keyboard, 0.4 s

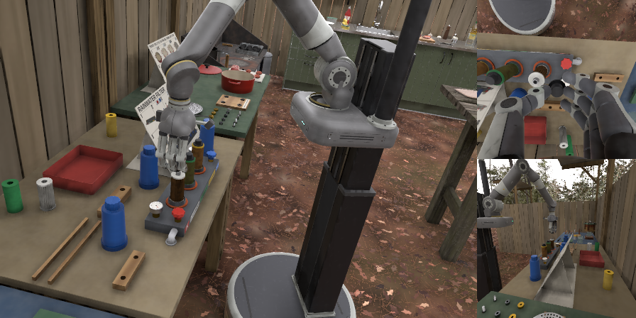R -118 578 998, 0 100 0, -19 0 -98, 21, tips 0 -22 175, 30 19 177, 0 23 178, -30 19 177. Base. Camera 813, 6 48 87, 99 -12 0

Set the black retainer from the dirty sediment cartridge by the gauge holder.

> a1 f51 s75 x15
